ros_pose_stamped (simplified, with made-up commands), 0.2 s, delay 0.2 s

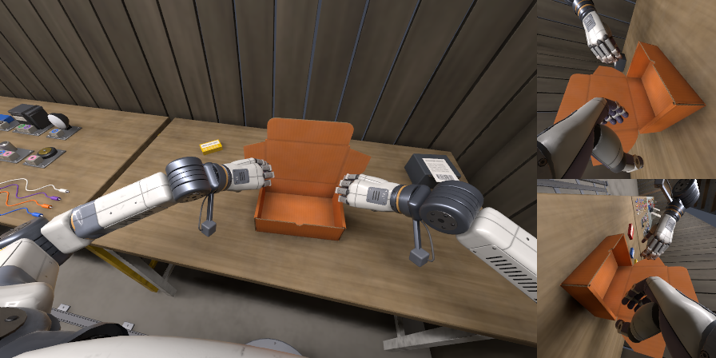R 505 -154 138, 65 0 -76, 4 100 3, 28, tips 15 26 124, 21 69 125, 4 69 125, -13 68 122, -27 78 109. L 509 128 142, 64 11 -76, -27 96 -9, 72, tips 15 -2 124, 21 -90 125, 4 -87 126, -12 -91 122, -27 -95 107. Base. Camera 128 14 591, 66 11 -74, 17 -99 0
right_pose: {position: {x: 0.5047, y: -0.1537, z: 0.1376}, orientation: {x: 0.026, y: 0.937, z: 0.008, w: 0.347}}
right_gripper: {position: 0.0278}
right_thumb: {thumb_x: 0.0147, thumb_y: 0.0264, thumb_z: 0.1245}
right_index: {index_x: 0.0208, index_y: 0.0694, index_z: 0.1250}
right_middle: {middle_x: 0.0042, middle_y: 0.0691, middle_z: 0.1251}
right_ring: {ring_x: -0.0126, ring_y: 0.0678, ring_z: 0.1220}
right_little: {little_x: -0.0275, little_y: 0.0775, little_z: 0.1093}
left_pose: {position: {x: 0.5088, y: 0.1282, z: 0.1416}, orientation: {x: -0.141, y: 0.927, z: 0.006, w: 0.346}}
left_gripper: {position: 0.0717}
left_thumb: {thumb_x: 0.0145, thumb_y: -0.0017, thumb_z: 0.1243}
left_index: {index_x: 0.0211, index_y: -0.0901, index_z: 0.1255}
left_middle: {middle_x: 0.0037, middle_y: -0.0866, middle_z: 0.1256}
left_ring: {ring_x: -0.0123, ring_y: -0.0909, ring_z: 0.1217}
left_little: {little_x: -0.0266, little_y: -0.0951, little_z: 0.1066}
base: {forward: 0.0000, left: 0.0000, turn_left: 0.000}

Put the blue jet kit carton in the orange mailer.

right_pose: {position: {x: 0.4854, y: -0.1987, z: 0.1520}, orientation: {x: 0.055, y: 0.973, z: 0.057, w: 0.219}}
right_gripper: {position: 0.0262}
right_thumb: {thumb_x: 0.0145, thumb_y: 0.0264, thumb_z: 0.1245}
right_index: {index_x: 0.0207, index_y: 0.0678, index_z: 0.1251}
right_middle: {middle_x: 0.0041, middle_y: 0.0681, middle_z: 0.1250}
right_ring: {ring_x: -0.0129, ring_y: 0.0687, ring_z: 0.1223}
right_little: {little_x: -0.0275, little_y: 0.0698, little_z: 0.1093}
left_pose: {position: {x: 0.5097, y: 0.1771, z: 0.1410}, orientation: {x: -0.285, y: 0.912, z: 0.005, w: 0.296}}
left_gripper: {position: 0.0746}
left_thumb: {thumb_x: 0.0149, thumb_y: -0.0024, thumb_z: 0.1244}
left_index: {index_x: 0.0211, index_y: -0.0916, index_z: 0.1252}
left_middle: {middle_x: 0.0037, middle_y: -0.0921, middle_z: 0.1253}
left_ring: {ring_x: -0.0123, ring_y: -0.0927, ring_z: 0.1215}
left_little: {little_x: -0.0276, little_y: -0.0938, little_z: 0.1074}
base: {forward: 0.0000, left: -0.0001, turn_left: 0.000}
